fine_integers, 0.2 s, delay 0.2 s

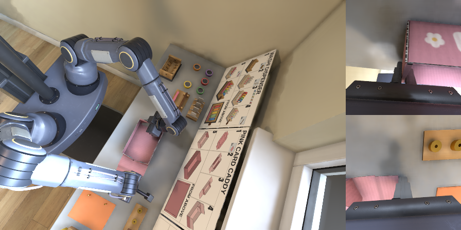R 518 -206 773, 0 -6 -100, 1 -100 6, 0. L 434 85 783, -66 0 -75, 2 -100 -1, 6. Base. Camera 604 -171 1684, -7 37 -93, 91 41 9
51768,-20595,77256,30837,213,21,0,43392,8529,78276,-29289,-313,11134,641,0,0,0

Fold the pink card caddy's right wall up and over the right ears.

51796,-19903,79116,31592,328,13,22,43132,8549,77652,-29035,-268,11763,698,-2,6,-2
